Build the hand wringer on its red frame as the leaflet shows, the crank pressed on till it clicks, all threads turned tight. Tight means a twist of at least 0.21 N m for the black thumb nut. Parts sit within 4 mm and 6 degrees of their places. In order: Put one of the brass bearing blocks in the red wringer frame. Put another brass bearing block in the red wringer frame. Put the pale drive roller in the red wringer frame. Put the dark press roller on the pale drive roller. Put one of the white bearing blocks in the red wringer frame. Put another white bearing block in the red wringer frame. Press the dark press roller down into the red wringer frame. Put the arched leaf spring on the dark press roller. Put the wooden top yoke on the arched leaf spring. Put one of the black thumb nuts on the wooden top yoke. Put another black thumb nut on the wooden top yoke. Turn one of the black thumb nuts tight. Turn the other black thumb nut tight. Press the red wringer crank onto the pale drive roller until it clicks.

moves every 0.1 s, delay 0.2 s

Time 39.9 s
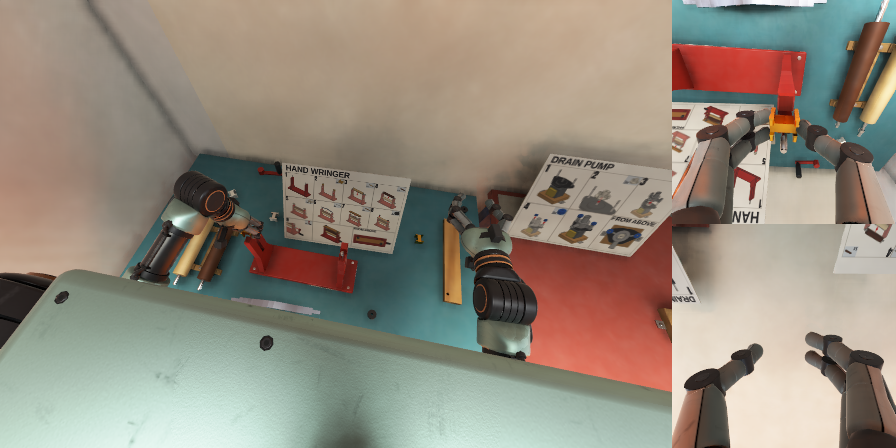C560 R582609328517519597402506516046t500468646i512531647m488531647e561616195 L439649331504599516402501520025t500521645i512479646m488479646e402610253

L500502499
L500500499
hold
hold
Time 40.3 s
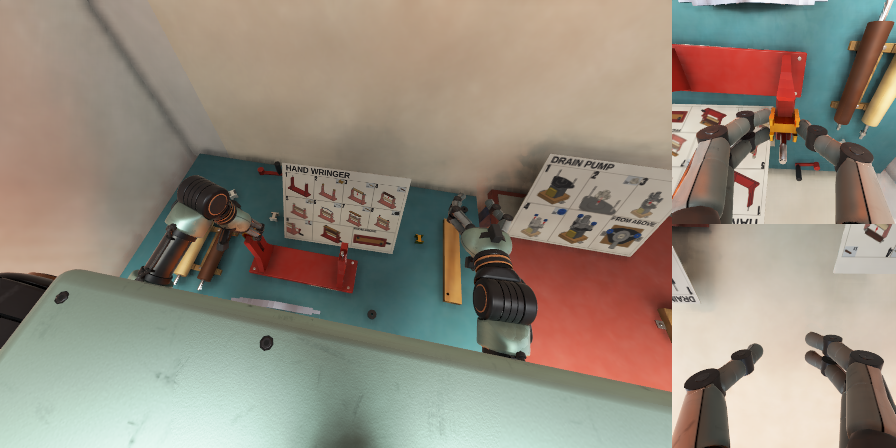C560 R582609328517519597402506516046t500468646i512531647m488531647e561616195 L439651331504599517402501520025t500521645i512479646m488479646e403611251

hold
L500504499504500499500
L500509498508500498500
L500511497513499497500
L500511497516499496500
L500512497518500496500
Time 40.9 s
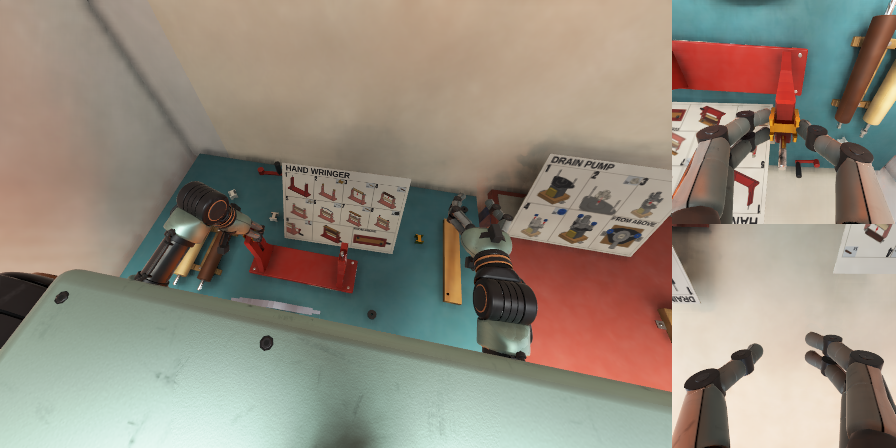C560 R582609328517519597402506516046t500468646i512531647m488531647e561616195 L439653331505597522402501520025t500521645i512479646m488479646e401610248

L500514497518500497500
L500515497519500497500
L500515497518500497500
L500517497514500497500
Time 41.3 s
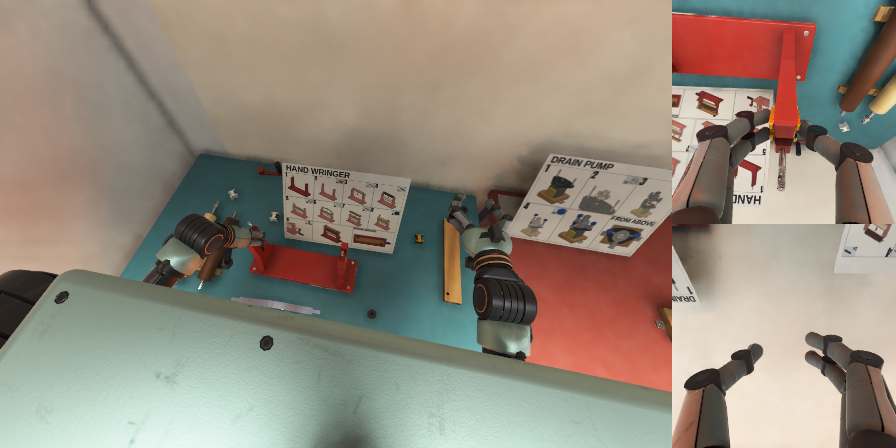C560 R582609328517519597402506516046t500468646i512531647m488531647e561616195 L439658331510588546402501519025t500521645i512479646m488479646e396604234

L500520498508500498500
L500524499502500500500
L500527499498500500500
L500525499498500500500
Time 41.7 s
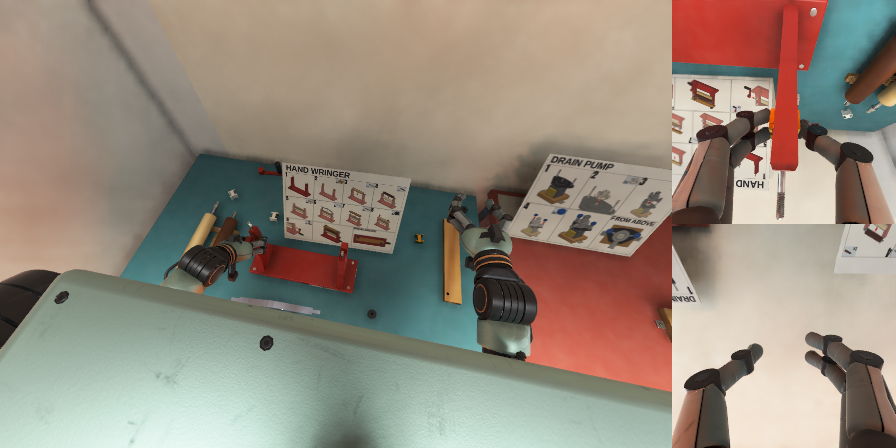C560 R582609328517519597402506516046t500468646i512531647m488531647e561616195 L439665330514577563402501520025t500521645i512479646m488479646e399603223

L500521499
L500515499
L500510499
L500506499
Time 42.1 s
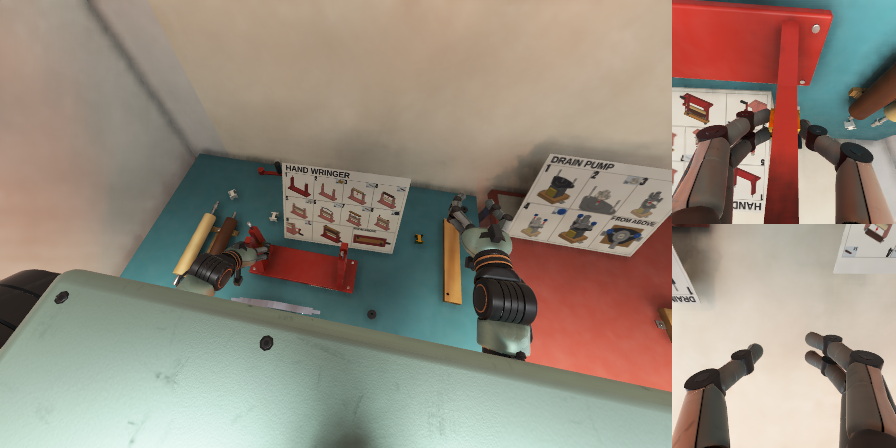C560 R582609328517519597402506516046t500468646i512531647m488531647e561616195 L439675330514578561402501520025t500521645i512479646m488479646e406607222

L500504499
hold
hold
hold
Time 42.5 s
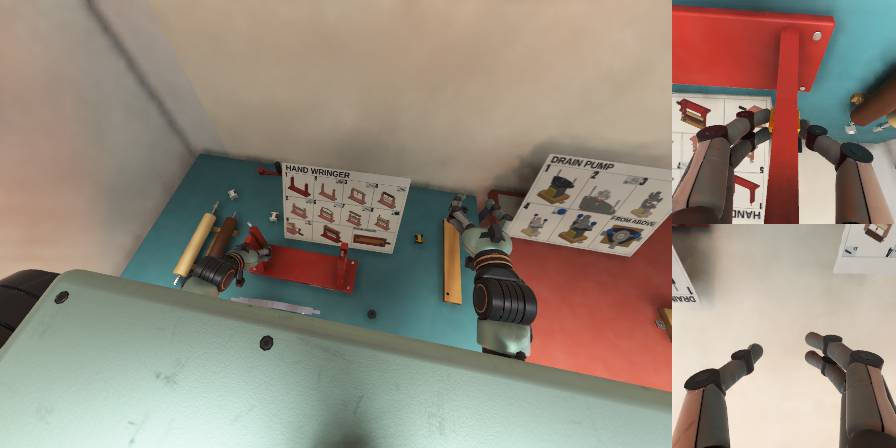C560 R582609328517519597402506516046t500468646i512531647m488531647e561616195 L439679330513578561402501520025t500521645i512479646m488479646e409609222

R503506494498504509500 Lt500492497i500506498m500507498
R507513489495508518500 L500499499t500501500i500501500m500501500
R509517488494512527500 L500498498t500502500i500499500m500498500
R510517489494514534500 L500497497t500502500i500497500m500497500
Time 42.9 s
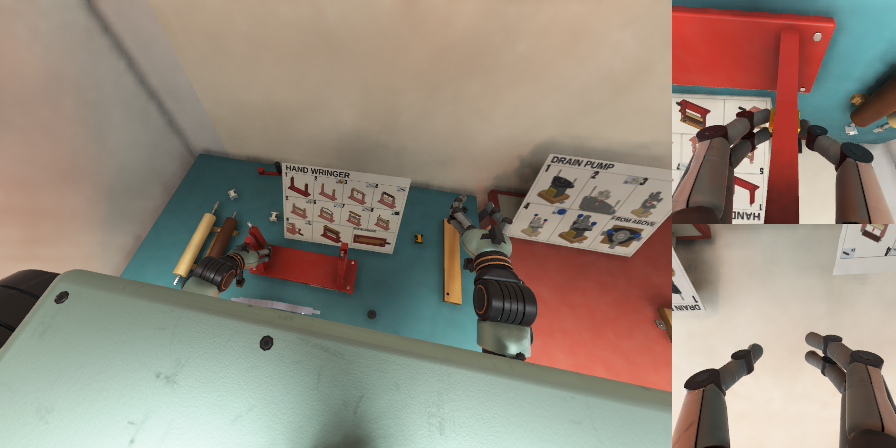C560 R583611326519523595402497520046t500468646i512531647m488531647e561616194 L439679330513578561402501520026t500522645i512479646m488479647e409609222

R509514492495516537500 L499489494t500503500i500496500m500496500
R509512495495517538500 L498480489t500506500i500493500m500493500
R507510497495518538500 L497471483t500506500i500494500
R506508497495519538500 L496464479
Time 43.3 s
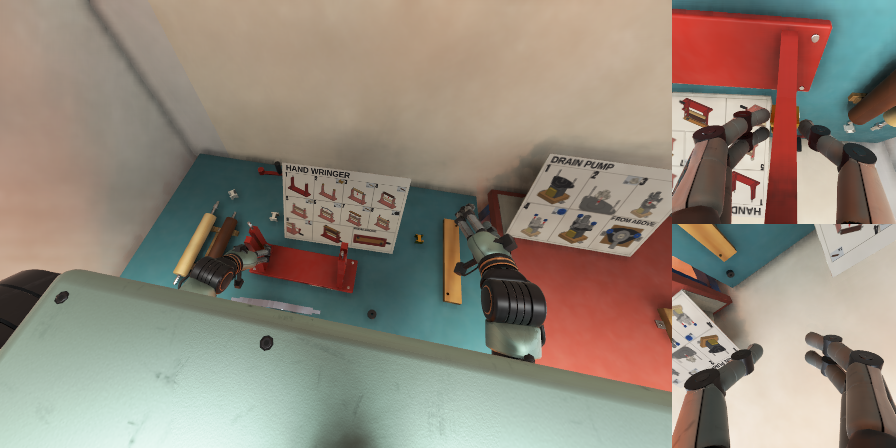C560 R587619322523541588421454541046t500468646i512531647m488531647e566616194 L439676328513578561402501520033t500525645i512476646m488475647e407607221

R504506497494520536500 L495461478
R503505497493521535500 L497460479501500501500t500501500i500499500
R502504497493522533500 L505458487507501502500
R502504495492524533500 L513454497515503503500
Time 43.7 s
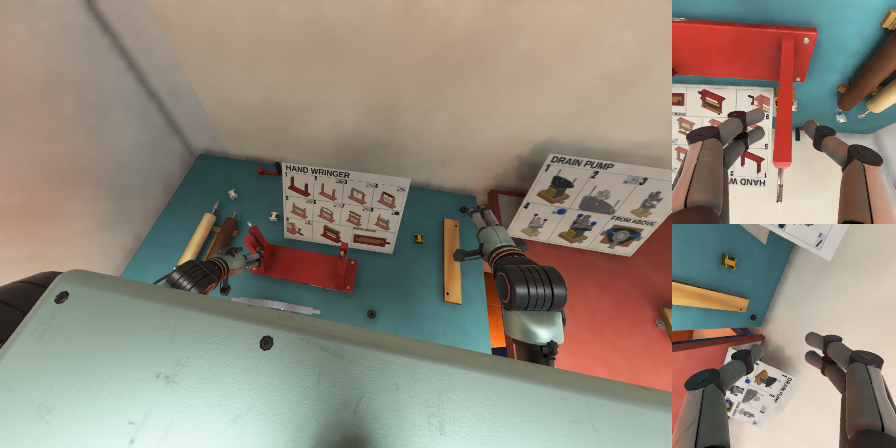C560 R589623321519560578470428562046t500468646i512531647m488531647e579616201 L437660319513578561402501520043t500531645i512471646m488471647e391593220

R502503493491526531500 L519452511522505504500
R502502491490527530500 L523452524526506504500
R501502490490529528500 L526456533525504500500
R500502489490530526500 L528461536523502495500
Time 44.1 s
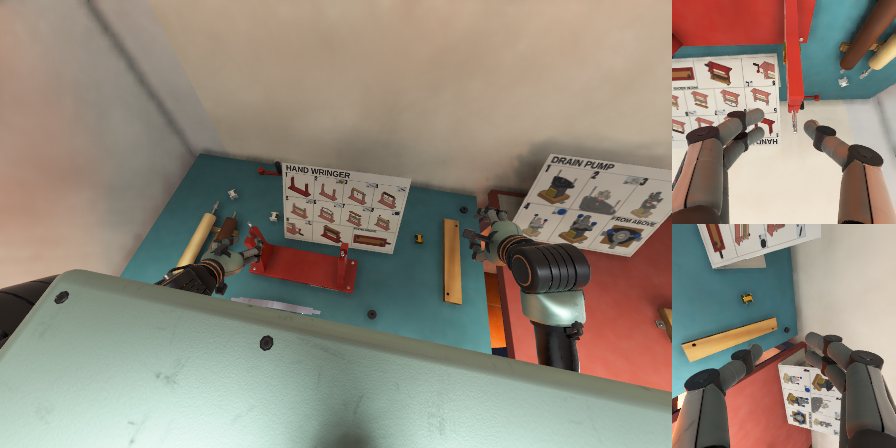C560 R590625318512576564530436571046t500468646i512531647m488531647e590616209 L443641321514562577403491524043t500531645i512471646m488470647e384584217

R498501489489532525500 L529462539521500491500
R497501490490532523500 L528464539517499490500
R496501491491531520500 L525467537513499491500
R496501492492529518500 L522470532510500494500
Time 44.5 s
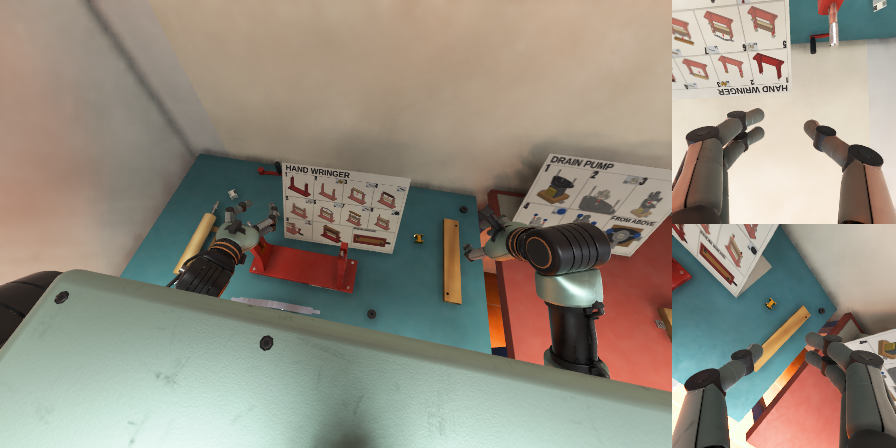C560 R589626314506588547578466553046t500468646i512531647m488531647e597614218 L455623337519533593403491523043t500531645i512471646m488470647e408602210

R496500495495523513500 L517477523506501498500
R497500496496517509500 L512482516503501501500
R498499497498509504500 L505490507
L501496501
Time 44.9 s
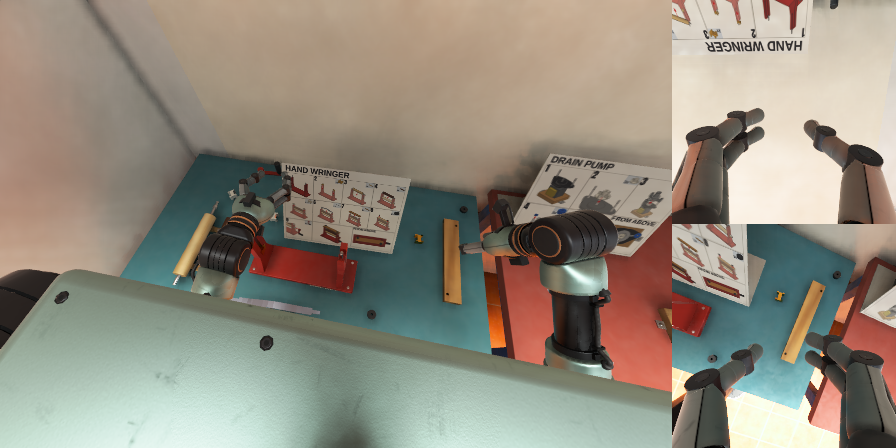C560 R587627310501593537598491520046t500468646i512531647m488531647e598614222 L463611350520520596403495522043t500531645i512471646m488470647e431615217

L499500498500501500500
hold
hold
L500499499
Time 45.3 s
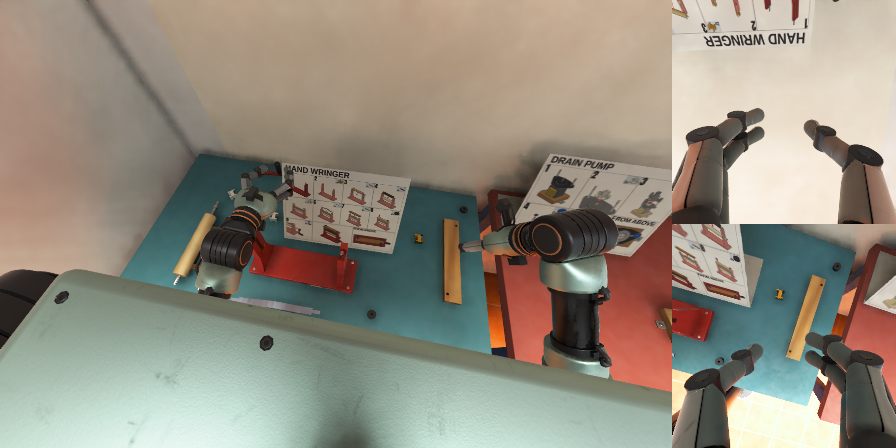C560 R587627310501594535599493515046t500468646i512531647m488531647e597614223 L464610351521520596403494523043t500531645i512471646m488470647e435617220

hold
B502503500
L499499499 B508511500
B517522500
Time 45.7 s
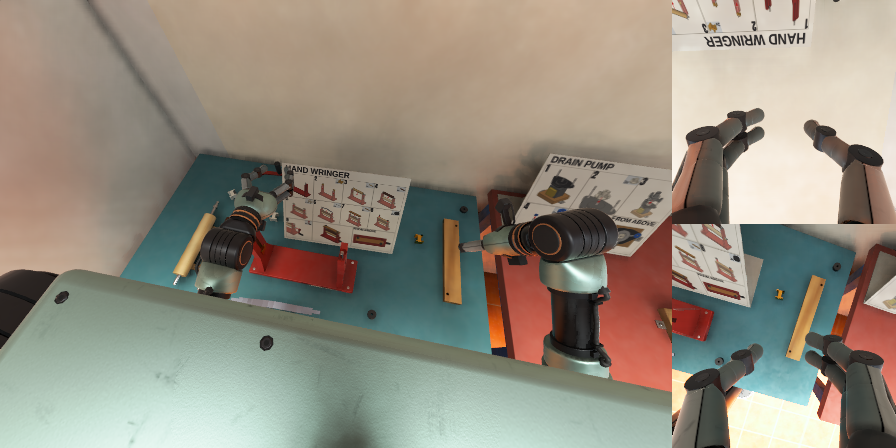C560 R587627310501594535599493515046t500468646i512531647m488531647e597615223 L465610351521520596403494523043t500531645i512471646m488470647e434617220

R495500503500500500500 B526532500
B533541500
B536546500
B537548500
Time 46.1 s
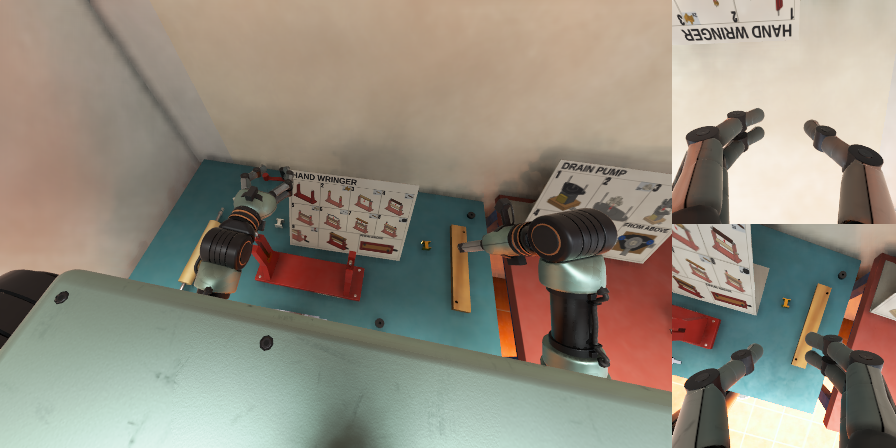C560 R586627311500593536599494515046t500468646i512531647m488531647e597615223 L464609352521519596403493522043t500531645i512471646m488470647e434617220

B535544500
B532540500
B525532500
B518522500
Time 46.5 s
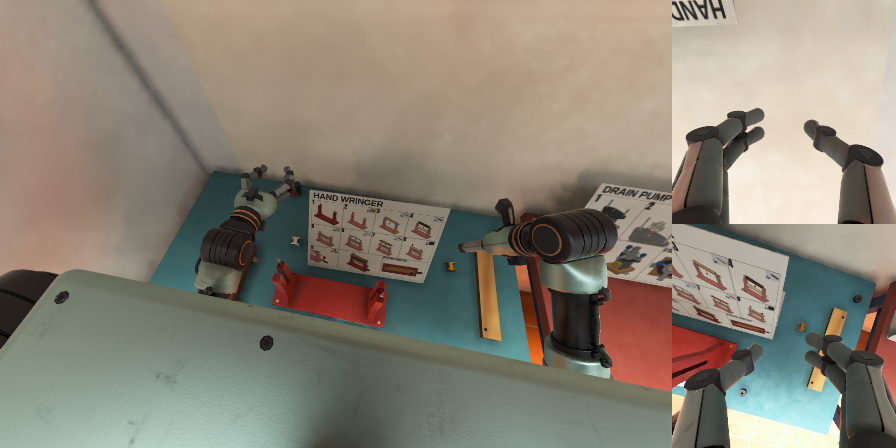C561 R588627310501594535599493515046t500468646i512531647m488531647e600614220 L465610351521520596403494523043t500531645i512471646m488470647e437616217

B509511500
hold
hold
hold
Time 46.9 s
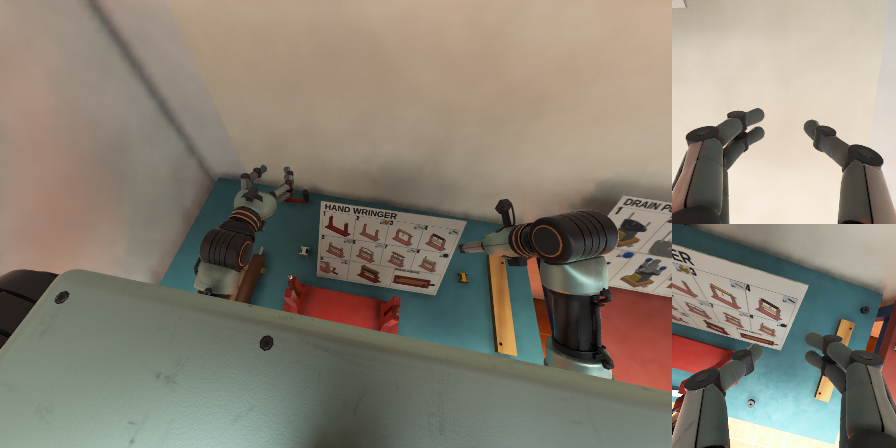C561 R588627309501594535599493515046t500468646i512531647m488531647e600614220 L465610350521520596403494523043t500531645i512471646m488470647e436616218

R500499500
hold
hold
hold
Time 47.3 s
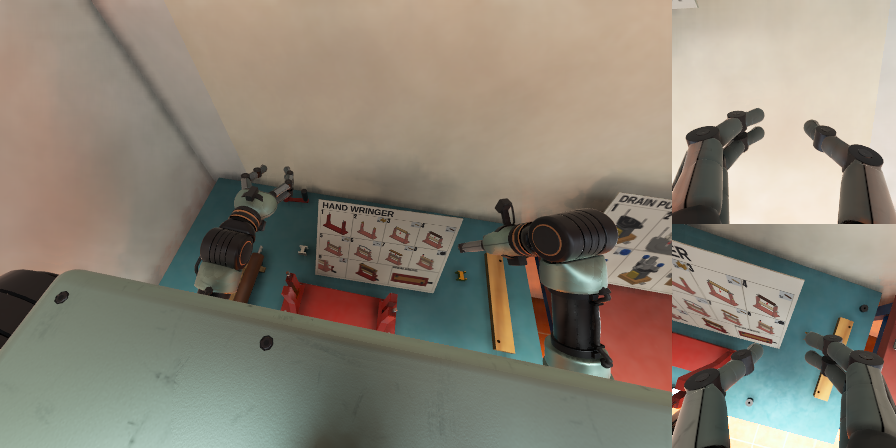C560 R587627310500593536599494515046t500468646i512531647m488531647e597614224 L464609352521519596403493523043t500531645i512471646m488470647e433617221

hold
hold
R510510499497510501500
R519522502493521503500
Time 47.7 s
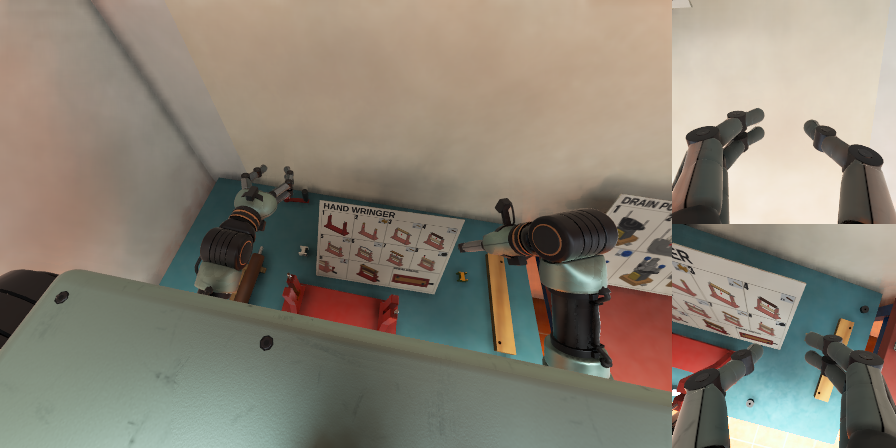C560 R587627310501593536599494515046t500468646i512531647m488531647e598614223 L465610351521520596403494523043t500531645i512471646m488470647e434617220

R528535502489529506500
R535545501486534509500
R537549500486537511500
R537551500487539512500
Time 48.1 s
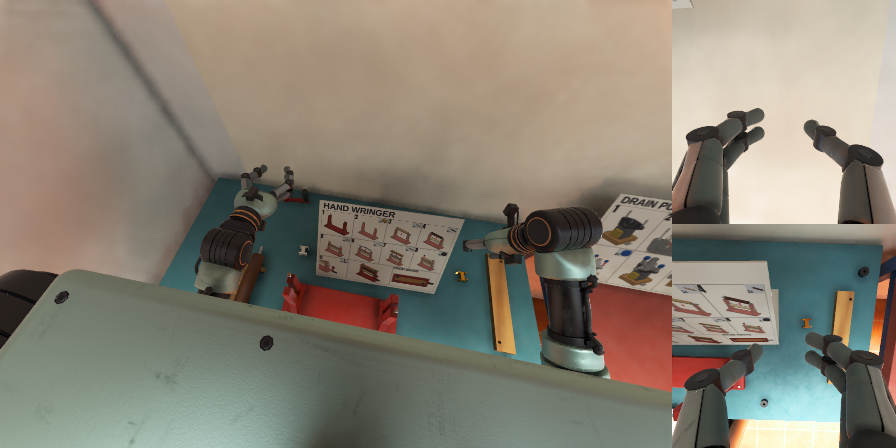C560 R597639311504597522598500482046t500468646i512531647m488531647e598614224 L465610351521520596403494523043t500531645i512471646m488470647e434617220

R532553501490541511500
R525554502492544510500
R515557504494546508500
R507559507495545506500
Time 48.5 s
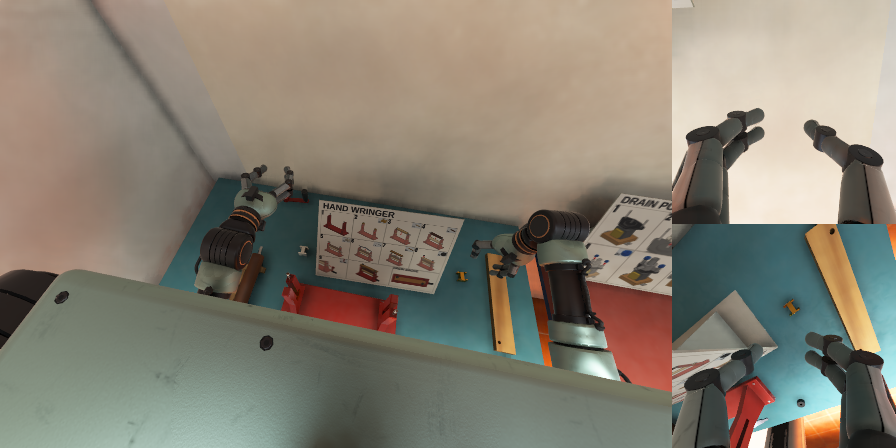C560 R612665311492600504564508423046t500468646i512531647m488531647e602612231 L464610351521520596403494523043t500531645i512471646m488470647e434616220

R502554506494541505500
R501542505495535503500
R505527503496527503500
R508513500497518503500
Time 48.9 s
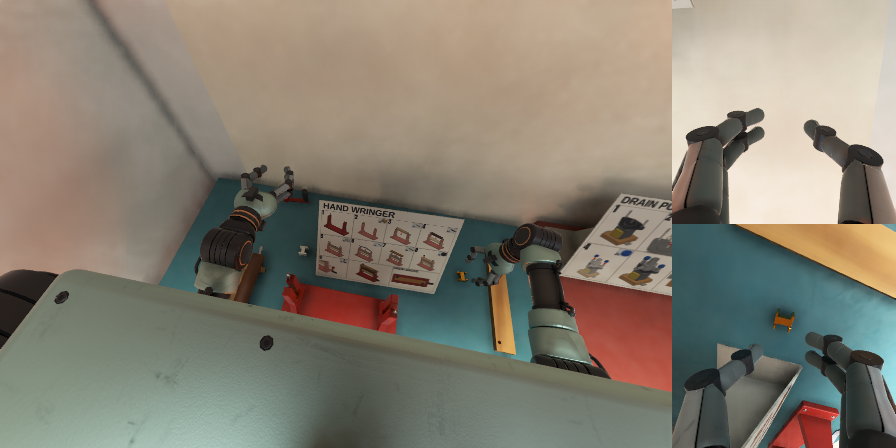C560 R615686313485599502513503401046t500468646i512531647m488531647e598614238 L464610351521520596403494523043t500531645i512471646m488470647e434616220

R506504499499509501500
hold
R500499499
hold
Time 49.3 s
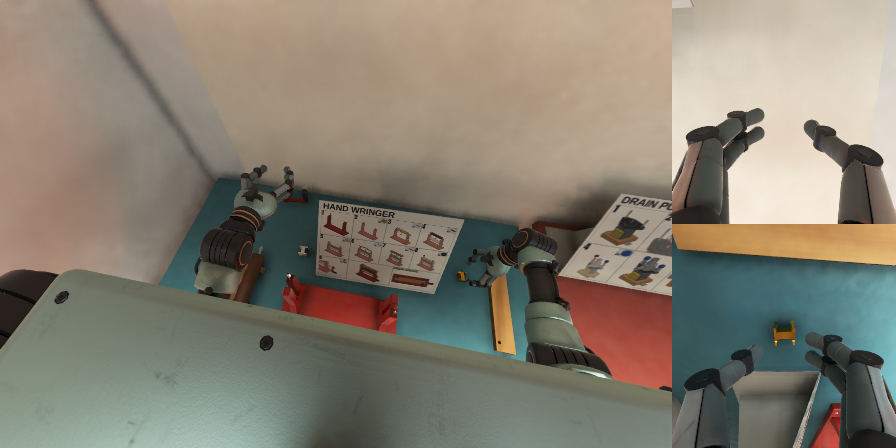C560 R617692314483598502490500401046t500468646i512531647m488531647e597613242 L464610351521520596403494523043t500531645i512471646m488470647e434616220

hold
hold
hold
hold
R497508499
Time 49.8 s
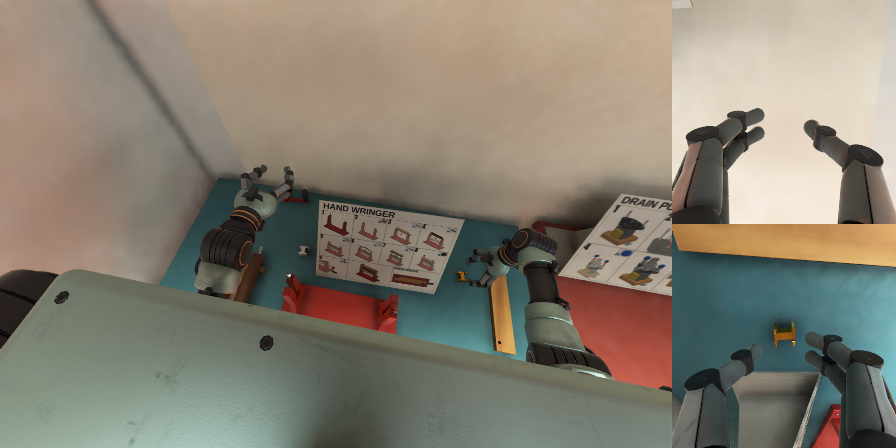C560 R617692314483599502490500400046t500468646i512531647m488531647e597613242 L464610351521520596403494523043t500531645i512471646m488470647e434616220

R496517499
R496520500500500501500
R496517500
R496514499
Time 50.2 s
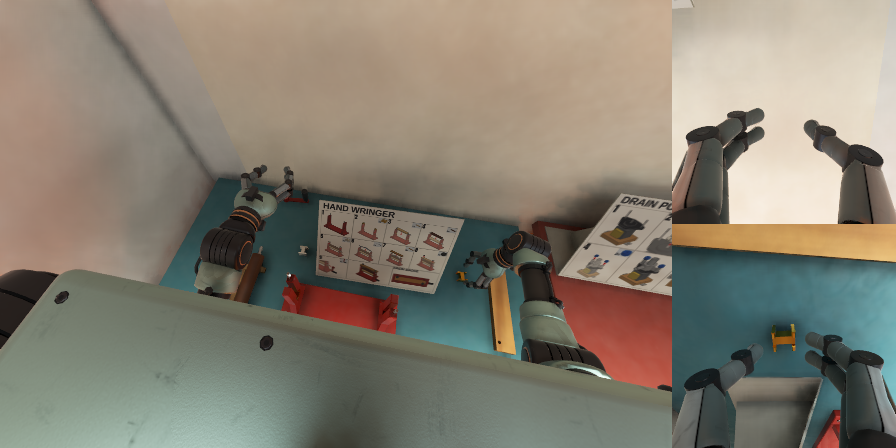C560 R616697314483598502490500400046t500468646i512531647m488531647e596613244 L464610351521520596403494523043t500531645i512471646m488470647e434616220

R497510499
R499505499
R500501499
hold
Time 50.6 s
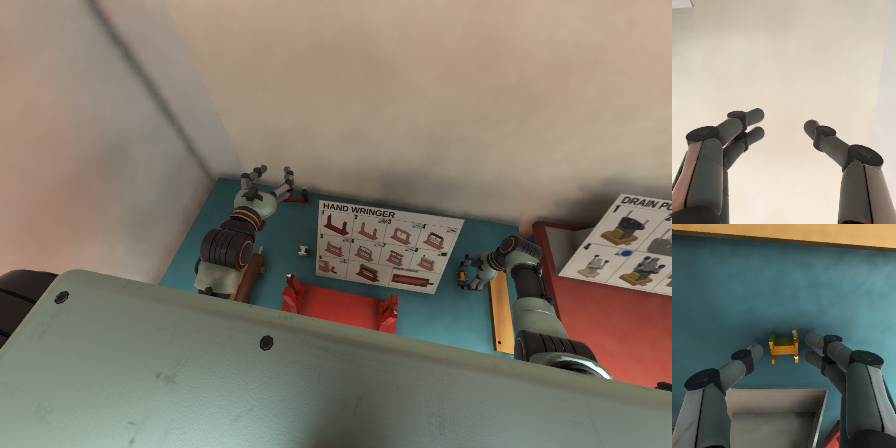C560 R615703314482598502490500400046t500468646i512531647m488531647e594613248 L464610351521520596403494523043t500531645i512471646m488470647e434616220

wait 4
R499498500
hold
hold
hold
R499501499500501499500t500506500i500495500m500495500
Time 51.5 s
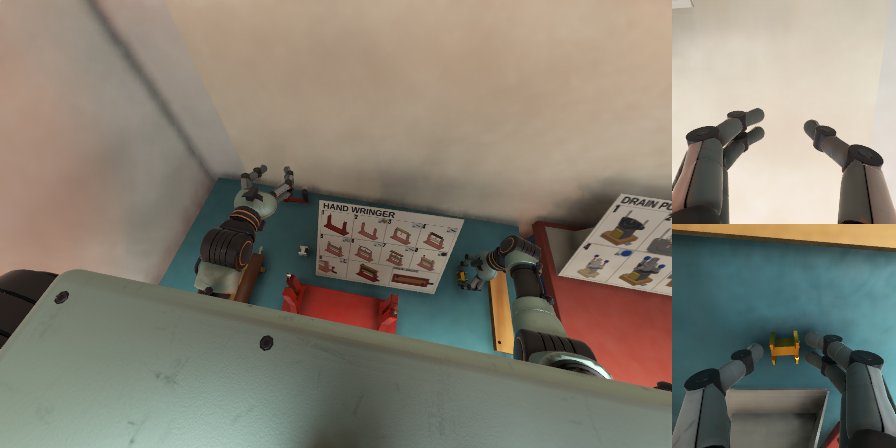C560 R615703314482598502490500400046t500468646i512531647m488531647e594613248 L464610351521520596403494523043t500531645i512471646m488470647e434616220

R499502499
Rt500506500i500495500m500495500
R499499500t500506500i500495500m500495500
Rt500506500i500495500m500495500
Rt500506500i500495500m500495500
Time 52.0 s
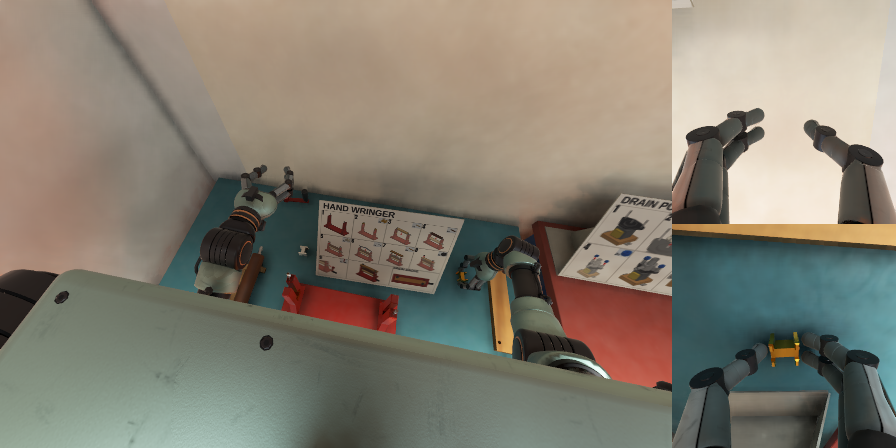C560 R615704314483599502489500401036t500473646i512527647m488527647e594613248 L464610351521520596403494523043t500531645i512471646m488470647e434616220

Rt500506500i500495500m500495500
Rt500503499i500498499m500498499
Rt500509497i500493498m500493498
Rt500515494i500489496m500488496
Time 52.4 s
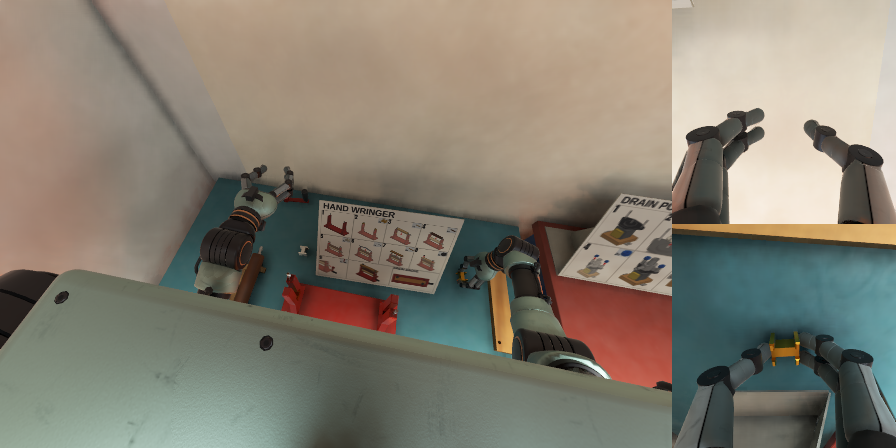C560 R615704314483599502489500401026t500479646i512523647m488523647e594613248 L464610351521520596403494523043t500531645i512471646m488470647e434616220

Rt500517493i500487496m500487496
R500497499t500517493i500486496m500486496
R499490499
R500481499500499500500
R500472498501495500500
R501464498503489500500
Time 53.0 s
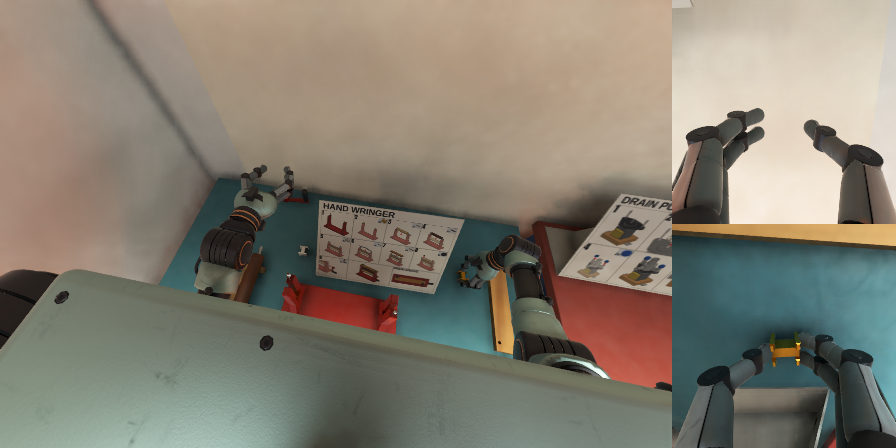C560 R615700314483599502490500401025t500480645i512522647m488522647e594614246 L464610351521520596403494523043t500531645i512471646m488470647e434616220

R502459497505474499500
R502457496508460497500
R499459495509453496500
R497463495508452496500
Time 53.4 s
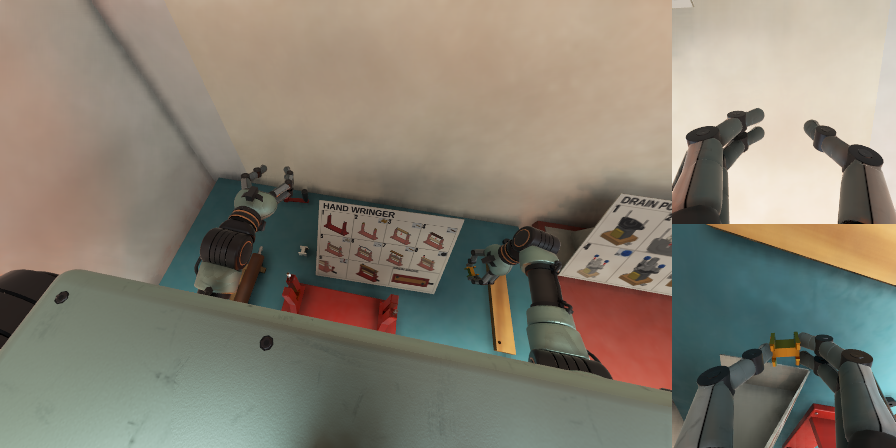C560 R616686314484599503518506402025t500480645i512522647m488522647e598613240 L464610351521520596403494523043t500531645i512471646m488470647e434616220

R496465496508452496500
R496467497508452495500
R496467498507451494500
R496468499506453494500
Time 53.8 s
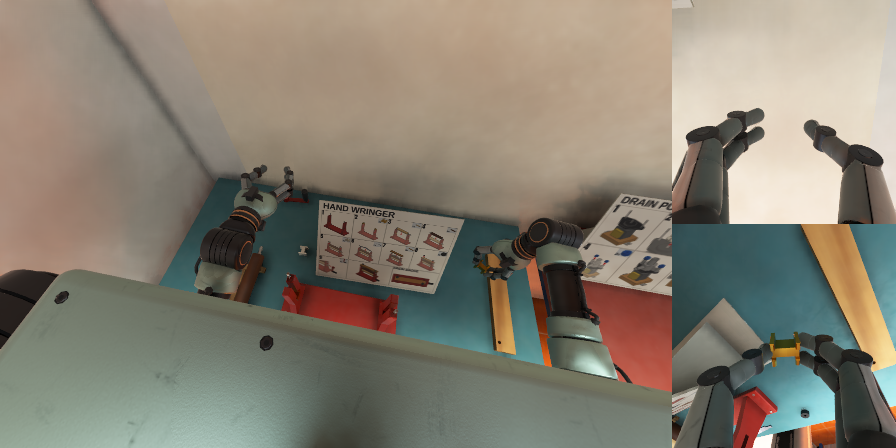C560 R615670312488599506579513440025t500480645i512522647m488522647e603612232 L464610351521520596403494523043t500531645i512471646m488470647e434616220

R496467499506453494500
R495465499506453494500
R493464498505453494500
R492463498505452493500
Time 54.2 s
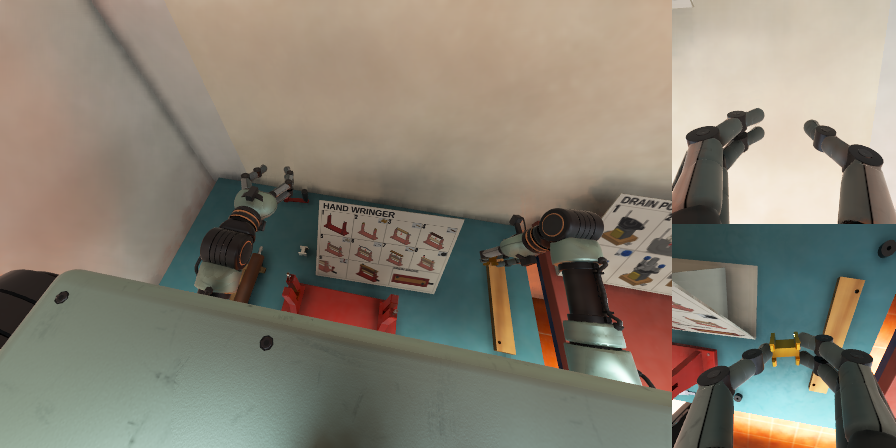C560 R613654312493599509598505517025t500480645i512522647m488522647e608608229 L464610351521520596403494523043t500531645i512471646m488470647e434616220

R490461497505452492500
R487460496504452492500
R486463495504456492500
R487469495503463493500
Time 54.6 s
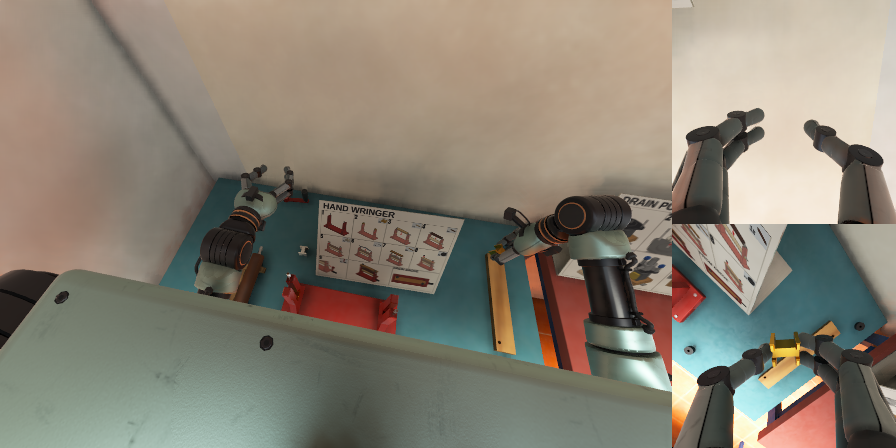C560 R609638311497599513562492578025t500480645i512522647m488522647e613604228 L464610351521520596403494523043t500531645i512471646m488470647e434616220

R489476494502471494500
R492484495502480496500
R495491497501490498500
R498496499500497500500
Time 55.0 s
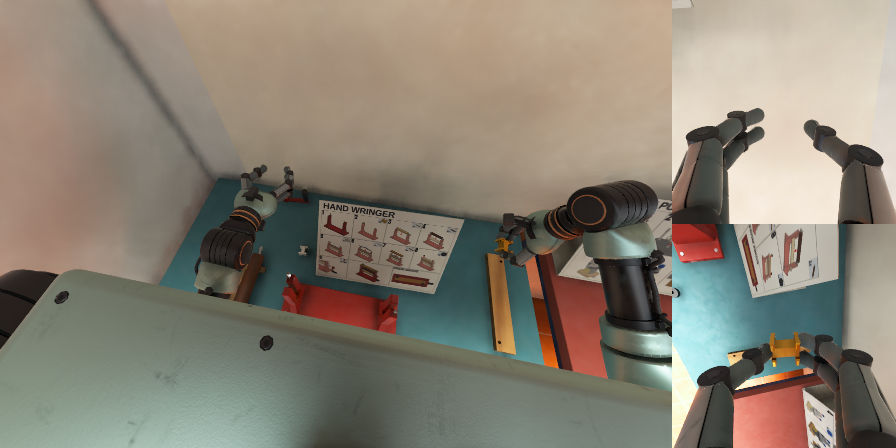C560 R605628310500599516525485596025t500480645i512522647m488522647e615602229 L464610351521520596403494523043t500531645i512471646m488470647e434616220

hold
hold
hold
B497506500
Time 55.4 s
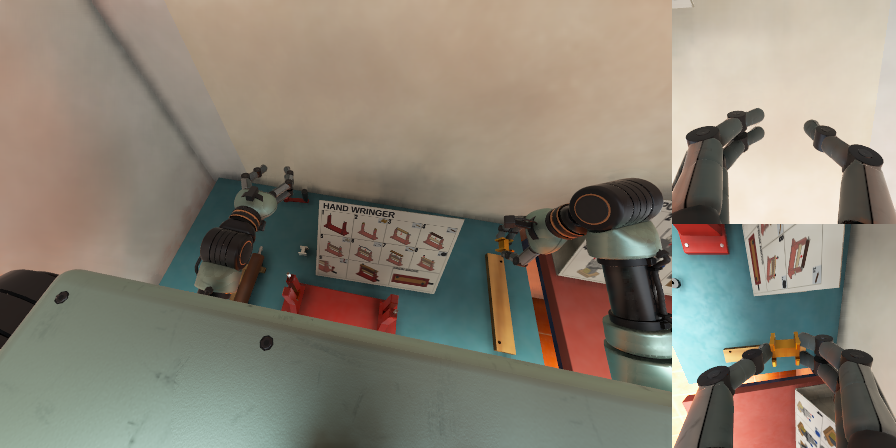C560 R605627309500599516519484597025t500480645i512522647m488522647e616602229 L464610351521520596403494523043t500531645i512471646m488470647e434617220

B491517500
B484528500
B478538500
B474547500
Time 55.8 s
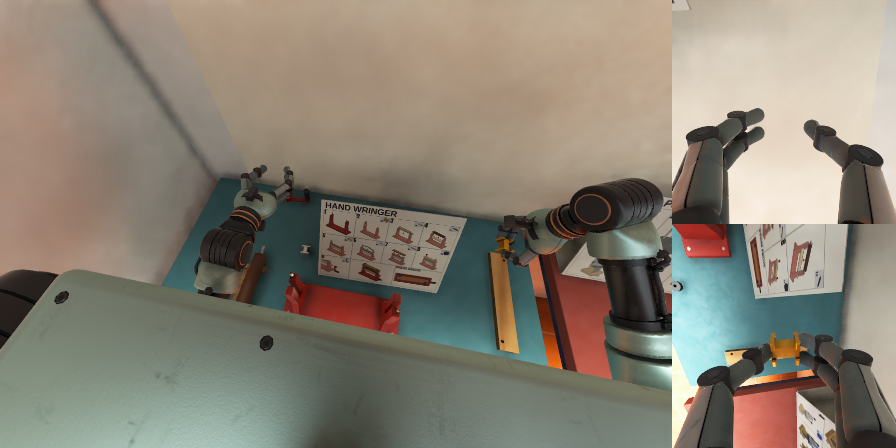C561 R604627309499599516520485597025t500480645i512522647m488522647e615602228 L463610351521520596403493522043t500531645i512471646m488470647e432616219

B472552500
B470554499
B469555499
B472552500
